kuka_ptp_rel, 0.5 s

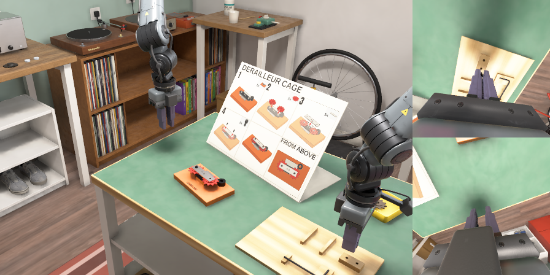R joints 59 38 -118 88 -41 -23 40, 344 -243 945, 0 0 -100, 100 10 0, 20. L joints 26 64 -92 89 -26 -22 35, 216 416 906, 0 0 -100, 92 39 0, 7. Torso joints 751. Base. Camera 830 819 1539, -45 -75 -49, -86 51 0

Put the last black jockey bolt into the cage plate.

L: PTP_REL {A1 -0.36, A2 -9.75, A3 9.63, A4 6.17, A5 -14.08, A6 -13.51, A7 45.85}
L: GRIP(0.2)
